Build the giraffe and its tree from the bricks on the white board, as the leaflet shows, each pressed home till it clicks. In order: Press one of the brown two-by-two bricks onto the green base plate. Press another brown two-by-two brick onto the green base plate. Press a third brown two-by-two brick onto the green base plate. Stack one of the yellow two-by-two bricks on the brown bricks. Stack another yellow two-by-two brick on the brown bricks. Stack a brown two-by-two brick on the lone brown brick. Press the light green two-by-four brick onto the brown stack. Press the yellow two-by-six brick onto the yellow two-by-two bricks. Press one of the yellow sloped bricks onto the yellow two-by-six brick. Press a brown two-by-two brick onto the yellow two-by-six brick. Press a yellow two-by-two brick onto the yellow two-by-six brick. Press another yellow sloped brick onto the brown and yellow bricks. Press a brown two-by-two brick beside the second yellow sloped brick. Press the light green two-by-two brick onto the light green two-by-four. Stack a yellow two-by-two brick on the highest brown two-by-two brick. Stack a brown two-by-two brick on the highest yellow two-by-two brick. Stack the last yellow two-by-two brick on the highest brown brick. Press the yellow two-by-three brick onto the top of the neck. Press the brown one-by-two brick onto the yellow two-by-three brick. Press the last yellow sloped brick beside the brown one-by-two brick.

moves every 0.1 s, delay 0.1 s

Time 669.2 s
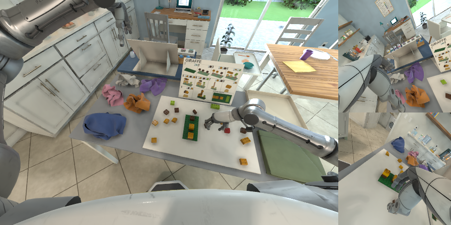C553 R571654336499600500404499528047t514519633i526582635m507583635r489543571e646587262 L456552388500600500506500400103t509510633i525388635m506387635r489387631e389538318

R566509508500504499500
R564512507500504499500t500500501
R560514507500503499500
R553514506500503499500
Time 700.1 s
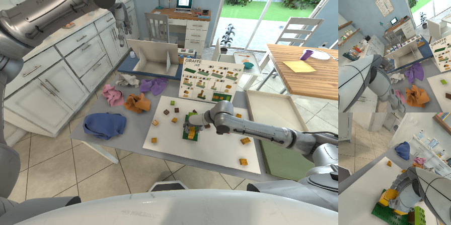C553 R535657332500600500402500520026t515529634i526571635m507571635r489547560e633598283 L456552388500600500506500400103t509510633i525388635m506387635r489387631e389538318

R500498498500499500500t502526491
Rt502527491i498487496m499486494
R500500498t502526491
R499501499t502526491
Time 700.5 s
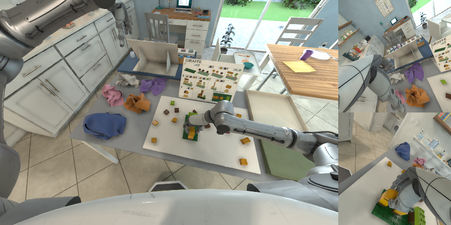C553 R535657332500600500402500519026t515529634i525571635m506571635r489547560e633597283 L456552388500600500506500400103t509510633i525388635m506387635r489387631e389538318

R498502500t502526491
R499504500t502526491
R500505499t502527491
R501506498t502528491
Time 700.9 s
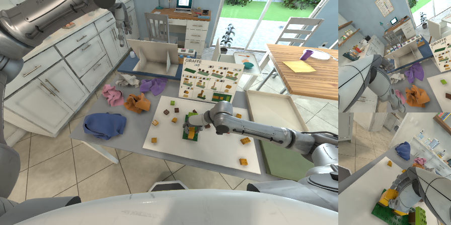C553 R535658333500600500402500519026t515529634i526571635m506571635r489547560e633598283 L456552388500600500506500400103t509510633i525388635m506387635r489387631e389538318

R501508498t502529490i498487496
R501508498t502529490
Rt502529490
Rt502530490i498486496m500486495
Rt502531489
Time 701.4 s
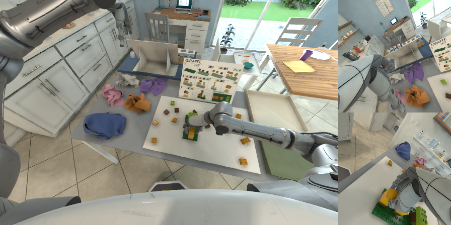C553 R535659333500600500402500519025t515529634i525571635m507570635r489547560e633598283 L456552389500600500506500400103t509510633i525388635m506387635r489387631e389538318

Rt502531489
R501505498t501516496i499493498m499492498
R500504498t500499500i500499500m499500500
R500502499i500501500
R500500499m500501500
R500498499t500500499i500501500
R500497499i500501500m500501500
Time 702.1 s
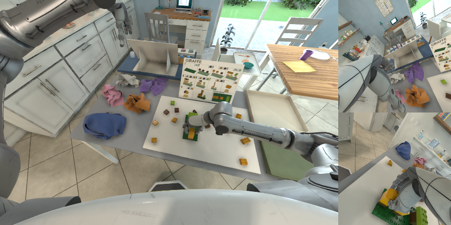C553 R535659332500600500402500519029t515526634i525572635m506572635r489547560e633598283 L456552388500600500506500400103t509510633i525388635m506387635r489387631e389538318

R501492499t499496500i500505500m500505500
R502484500500499500500t499492501i500508500m500510500r500498505
R508478505500497500500t499493501i500508500r500499505
R517477511500494500500t499496500m500505500r500499506
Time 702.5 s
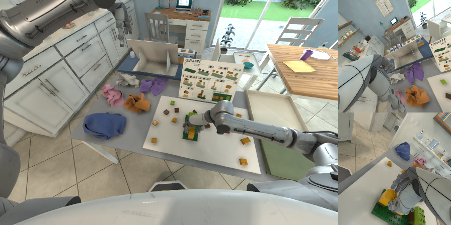C553 R535656333500600500402500519038t514523634i525577635m506577635r489546561e634596283 L456552388500600500506500400103t509510633i525388635m506387635r489387631e389538318

R526484517500490500500r500499506
R535494523500487500500
R541508527499485500500r500498504
R544524529499485500500
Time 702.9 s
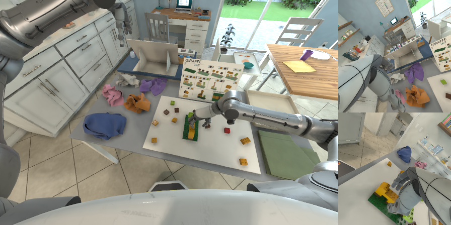C553 R546649340500600501400500505047t513519634i526582635m506582635r489544569e638583287 L456552388500600500506500400103t509510633i525388635m506387635r489387631e389538318

R540532526500486500500
R532531521500488500500
R523526514500491499500
R512521507
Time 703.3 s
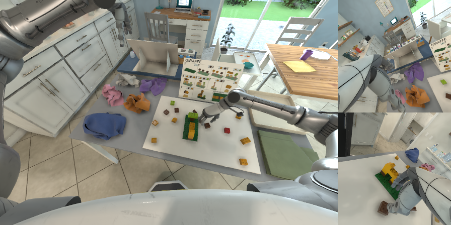C553 R562661351499600500401499485047t513519634i525582635m506582635r489543571e636583291 L456552388500600500506500400103t509510633i525388635m506387635r489387631e389538317

R505514502501498499500
R501507500
hold
R499500499
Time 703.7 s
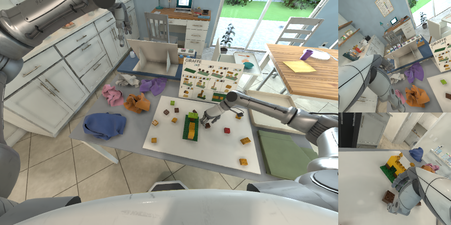C553 R566668353499600500402499480047t513519634i525582635m506582635r489543571e633586292 L456552388500600500506500400103t509510633i525388635m506387635r489387631e389538317

hold
hold
hold
R500505499t500503500i500497500m500497500
R500511499t501507500i500493500m500493500
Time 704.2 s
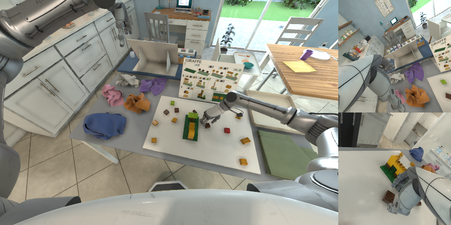C553 R566669353500600500402500480047t513519634i526582635m506582635r489543571e633586292 L456552388500600500506500400103t509510633i525388635m506387635r489387631e389538317

R499511499t502510500i500490500m500490500
R499507499t502510500i500490500m500489500
R500503499t501508500i500495500m500495500
Rt500498500i500499500m500499500
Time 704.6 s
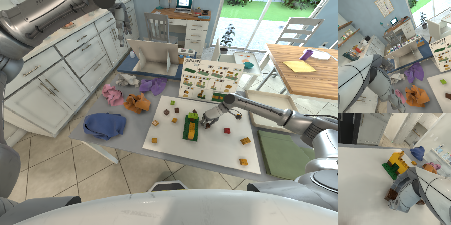C553 R566673353499600500402500480028t515528634i526572636m507572636r489543571e632589292 L456552388500600500506500400103t509510633i525388635m506387635r489387631e389538317

R500500499t500510497i499495498m500495497r500501499
Rt502522493i498488496m500489495r500500497
R500499499t503531489i498485495m500485494
R499496499t503529490r500500497
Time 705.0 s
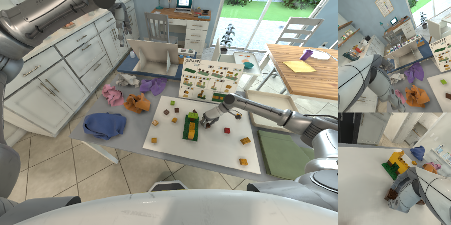C553 R566673353500600500402500480026t515529633i525571635m507572635r489544569e632589292 L456552388500600500506500400103t509510633i525388635m506387635r489387631e389538317

R497486498500501500500t503530489i498484495m499485494r500500497
R492475496500503500500t503529489r500500497
R479463490500508500500t503529489r500501497
R465457484500513500500t503529489r500501497
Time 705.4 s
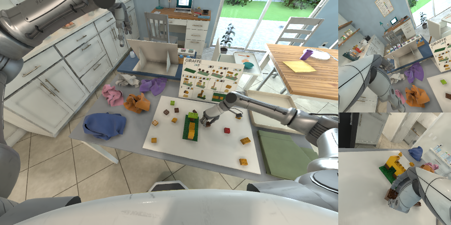C553 R564666352500600500401500484026t515530633i525571635m507572635r489543566e634587292 L456552388500600500506500400103t509510633i525388635m506387635r489387631e389538317

R457461480500516500500t502529489r500501497
R454470478500518500500t502529489r500501497
R457485480500517501500t502529489
R462498483500514501500t502529489r500501498
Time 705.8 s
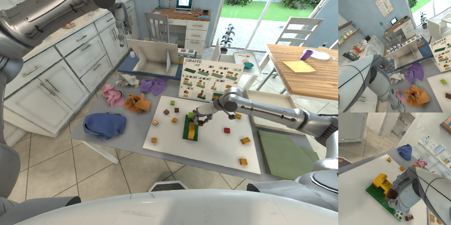C553 R546651345501600500400501508025t515530633i525571635m507572635r489545562e637583290 L456552388500600500506500400103t509510633i525388635m506387635r489387631e389538318

R475509488500509501500t502529489r500501499
R487512493500505501500t502529489
R494509496t502529489
R497504498t502529489
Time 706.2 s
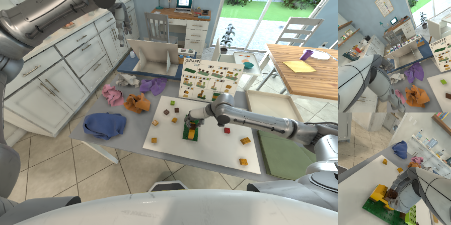C553 R537654341500600500402500520025t515530633i525571635m507572635r489546560e633592288 L456552388500600500506500400103t509510633i525388635m506387635r489387631e389538317

Rt502529489r500501500
Rt502529489
Rt502529489
Rt502529489
Rt502529489
Rt502529489
Rt502529489
R500499498t502529489
R500499496t502529489
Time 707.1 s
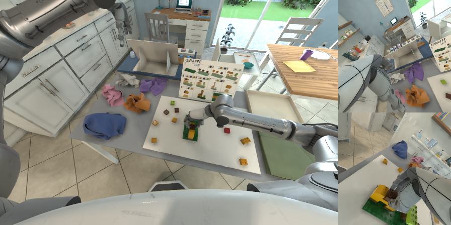C553 R536655340500600500402500520025t515530633i525571635m507572635r489547560e633593288 L456552388500600500506500400103t509510633i525388635m506387635r489387631e389538318

Rt502529489
Rt502529489
R499500498t502529489
Rt502529489
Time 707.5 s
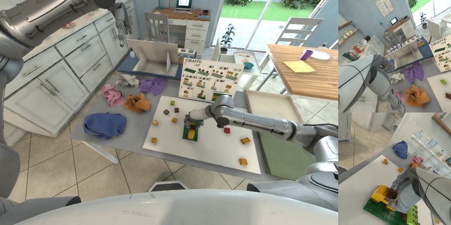C553 R537655340500600500402500520025t515530633i525571635m507572635r489547560e633593287 L456552388500600500506500400103t509510633i525388635m506387635r489387631e389538318

R498502499t502529489
R498503499t501529489
R499504498t501529490
R500506498t501529490
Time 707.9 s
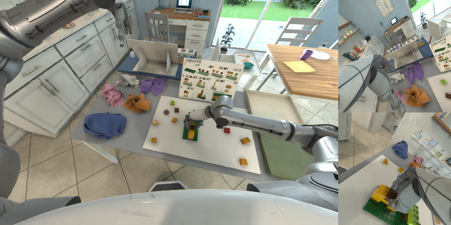C553 R536656340500600500402500520026t515529633i525571635m507571635r489547560e633594287 L456552388500600500506500400103t509510633i525388635m506387635r489387631e389538318

R501507498t501529490i499485496
R501508498t501529490
Rt501529490
R501506498t501529490m499486495
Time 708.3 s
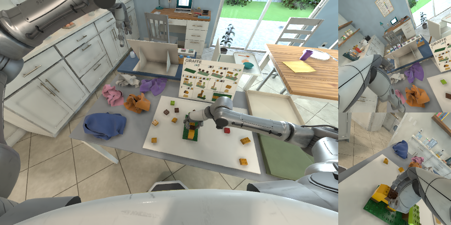C553 R536658340499600500402499520025t515529633i526571635m507571634r489547560e633594287 L456552388500600500506500400103t509510633i525388635m506387635r489387631e389538318

Rt501529490
Rt501529490
Rt501522493i498489497m500489496
R501505498t500508498i499496499m500496499
R500503498t500499500i500501500m500501500
R500501499
R500499499m500501500
R500497499t500500499i500501500m500501500
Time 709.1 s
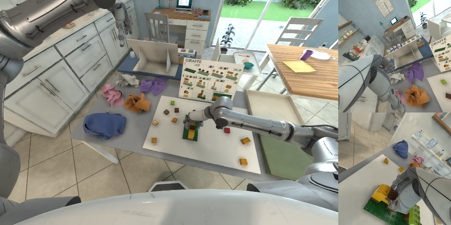C553 R536658340500600500402500520029t515527633i526573635m506573635r489547560e632594287 L456552388500600500506500400103t509510633i525388635m506387635r489387631e389538318

R500495499t500498500i500503500m500503500
R501489498t499494500i500507500m500507500r500499503
R503483497500498500500t499492500i500508500m500508500r500497506
R511480492500492500500t499494500r500497507
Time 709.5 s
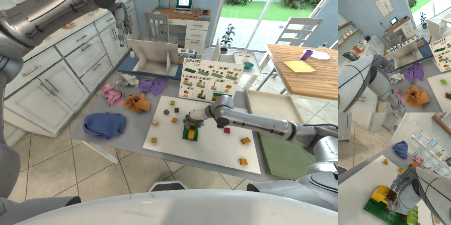C553 R537655339500600500402500519038t514524633i526577635m507578635r489546562e633593287 L456552388500600500506500400103t509510633i525388635m506387635r489387631e389538318

R520480486500485500500r500498507
R530482479500479500500t500500501
R538487474499474500500r500500503
R545494470499469500500
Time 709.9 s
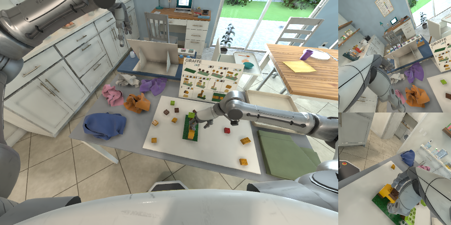C553 R547647333500600501400500495046t513519634i526582635m507582635r489544570e640580286 L456552388500600500506500400103t509510633i525388635m506387635r489387631e389538317

R549500467499465500500
R552506465499463499500
R552510464499463499500m500500501
R552515464498463499500
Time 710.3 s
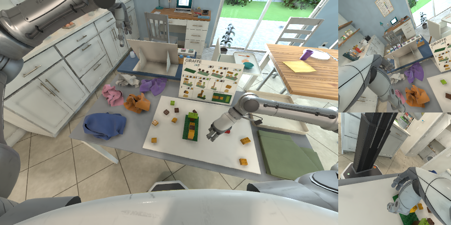C553 R568648319499600502415500447046t514520634i526582635m507582635r489544571e647567281 L456552388500600500506500400103t509510633i525388635m506387635r489387631e389538318

R551518466498464499500
R548520467499465499500
R546521468499467499500
R541520471499471498500
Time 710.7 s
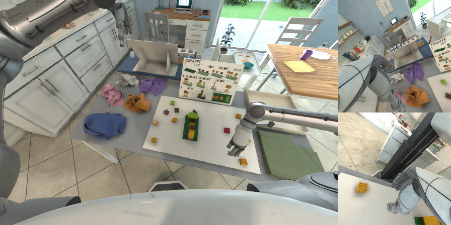C553 R589656305498600501453500412046t514520634i526582635m507582636r489544571e649563275 L456552388500600500506500400103t509510633i525388635m506387635r489387631e389538318

R535519476500475498500
R528516480500480499500
R522513484500484499500
R513512489500490499500
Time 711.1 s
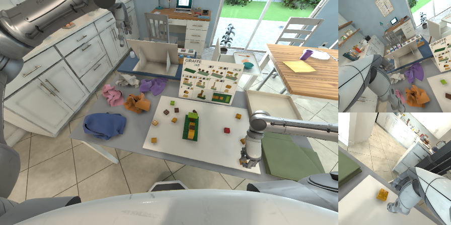C553 R603664296499600500485500401046t514520634i526582635m507582636r489544571e651563270 L456552388500600500506500400103t509510633i525388635m506387635r489387631e389538318

R506511494500495499500
R502508497500498499500
R500504499
hold
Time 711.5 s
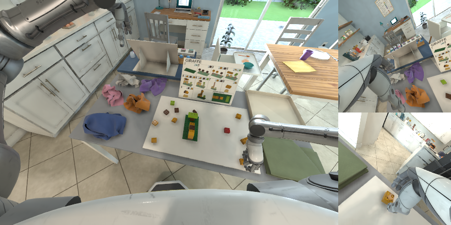C553 R606668294499600500492500400046t514520634i526582635m507582636r489544571e651565269 L456552388500600500506500400103t509510633i525388635m506387635r489387631e389538318

hold
hold
R499506499t501503500i500497500m500496500
R499512499t501507500i500493500m500492500
R499511499t502510500i500490500m500489499
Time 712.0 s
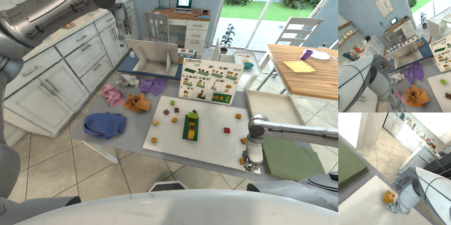C553 R606669294500600500492500400045t514520634i526581635m507581636r489544571e651566270 L456552388500600500506500400103t509510633i525388635m506387635r489387631e389538318

R499507499t502510500i500490500m500494499
Rt501504500i500495500m500494500
Rt500500499i499500500m500499500
Rt501512497i499495498m500494498r500500499
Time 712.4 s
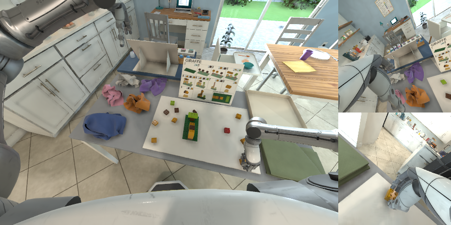C553 R606673294500600500492500400029t515528635i526572636m507573635r489544571e650569270 L456552388500600500506500400103t509510633i525388635m506387635r489387631e389538318

Rt502525492i498489496m500489495r500500497
Rt503532488i498485495m500485493
R499497499t503531489m499486494r500500497
R498489500500501500500t503531489i498485496m499485494r500500497
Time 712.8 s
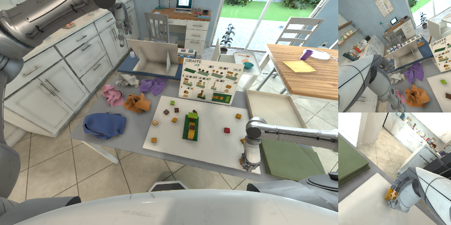C553 R606673294500600500492500400026t515529634i526571635m507571635r489544568e650569270 L456552388500600500506500400103t509510633i525388635m506387635r489387631e389538318

R496482502500502500500t503530489
R488480508500508500500t503530489r500501497
R478480516500515500500t503530489r500501497
R469478524500522500500t503529489
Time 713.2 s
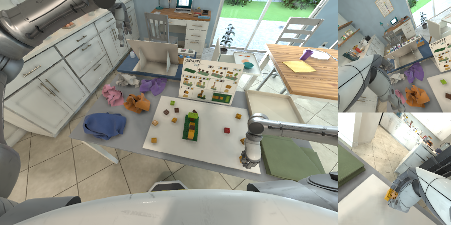C553 R604667296500600500486500401026t515530634i526571635m507571635r489544565e650566270 L456552388500600500506500400103t509510633i525388635m506387635r489387631e389538318

R462475530500527500500t502529490i498486496r500501497
R456473535500531500500t502528490m499486495
R452473537500534501500t502528491r500501498
R449475539500536501500t502527491r500501499
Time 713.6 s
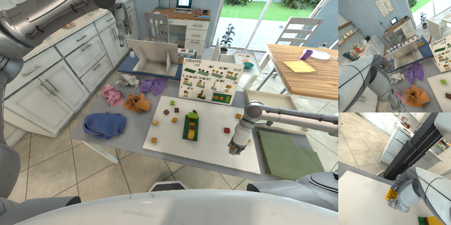C553 R586656310501600500445501416026t515530634i525572635m507572635r489546561e649566276 L456552388500600500506500400103t509510633i525388635m506387635r489387631e389538318

R449478539500537501500t502526491i498487496m500487495e491506519
R448482540500537501500t502526491
R447485541501537501500t502525492i499487496
R449489539501536501500t501525492
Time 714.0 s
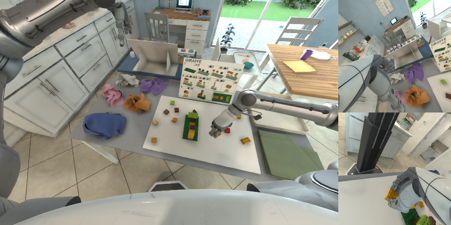C553 R565647327501600499410501456026t515530634i525572635m507572635r489546561e645568283 L456552388500600500506500400103t509510633i525388635m506387635r489387631e389538318

R452493536502534501500t501525492
R458500531502529502500t501526492
R465506526502525502500t501525492i498488497
R472513521502520501500t501525492
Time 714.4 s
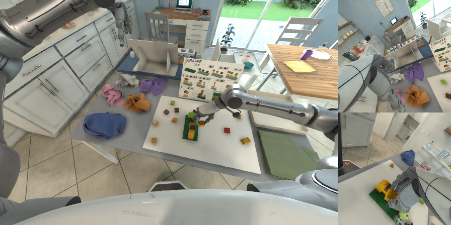C553 R546646342500600499400500501026t515529634i526571635m507571635r489546560e639576291 L456552388500600500506500400103t509510633i525388635m506387635r489387631e389538318

R478518515502515500500t501525492
R487519508501509500500t501525492
R495517502t501525492m499488495
R498511500t501524492
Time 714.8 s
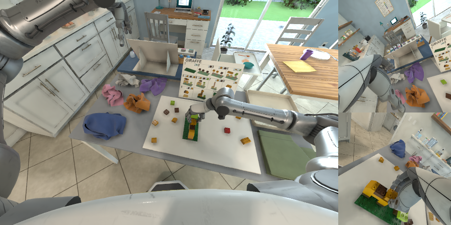C553 R539653348500600499402500519026t515529634i526571635m507571635r489546560e633587293 L456552388500600500506500400103t509510633i525388635m506387635r489387631e389538317

Rt501524492i498489496
R499501499t501524492
R499500499501501500500t501525492i498488496
Rt502527491i499487496m499487495
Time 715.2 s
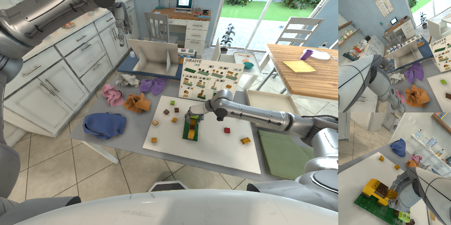C553 R538655348500600500402500520026t515529634i526571635m507571635r489546560e632589293 L456552388500600500506500400103t509510633i525388635m506387635r489387631e389538317

Rt502529490i498486496m499486494
Rt502529490
Rt502529490
Rt502529490
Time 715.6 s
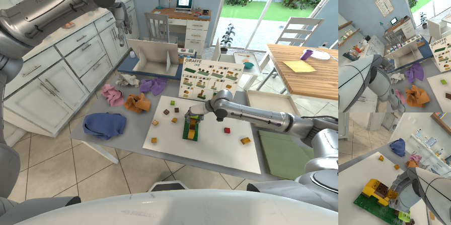C553 R538655348500600500402500520026t515529634i525571635m507571635r489546560e632589293 L456552388500600500506500400103t509510633i525388635m506387635r489387631e389538317

R499498497t502529490
R499498496t502529490i499486496
R499499496t502528490
Rt502528490
